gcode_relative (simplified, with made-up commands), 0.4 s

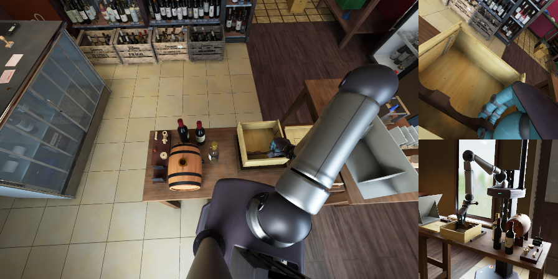R 427 -78 84, -2 -2 -100, 96 29 -2, 7, tips 15 35 124, 25 56 126, 6 57 126, -11 43 56, -22 42 51. Base. Camera 2 169 940, 42 11 -90, 25 -97 0

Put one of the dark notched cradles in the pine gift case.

G91 G1 X0.7 Y0.1 Z-32.6 A-1.1 B2.4 C-0.1 S0.0
